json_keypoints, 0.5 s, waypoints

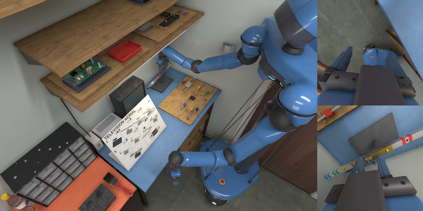R 545 -609 149, 0 0 -100, 81 59 0, 37. L 528 260 76, 0 0 -100, 0 -100 0, 94. Base. Camera 591 642 1196, 1 -63 -77, -100 4 -4
{"right": {"points": [544.6, -608.2, 268.9, 521.5, -625.6, 149.0, 567.7, -591.8, 148.9]}, "left": {"points": [527.6, 260.3, 196.3, 527.8, 203.4, 76.3, 527.8, 317.4, 76.4]}, "base": [0.0, 0.0, 0.000]}

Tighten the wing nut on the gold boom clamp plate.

{"right": {"points": [544.9, -608.3, 268.5, 536.6, -614.7, 148.6, 553.0, -602.8, 148.5]}, "left": {"points": [527.6, 260.4, 196.4, 527.7, 203.4, 76.3, 527.7, 317.4, 76.4]}, "base": [-0.1, 0.0, 0.000]}
